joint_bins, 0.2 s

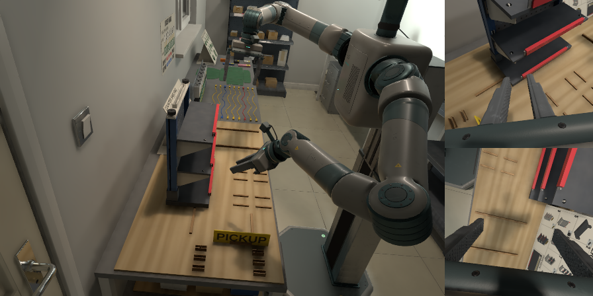R joints 106 55 -97 125 -84 83 -28, 515 -247 421, 11 7 -99, 99 13 11, 128. L joints 47 70 -75 140 28 -47 -123, 504 213 263, 59 -44 -68, -49 -86 13, 30. Torso joints 829. Base. Camera 551 1064 861, 1 -85 -53, -100 -6 7

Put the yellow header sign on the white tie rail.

129 151 131 136 126 132 108 255 108 123 124 131 99 102 150 60 128 128 128 128
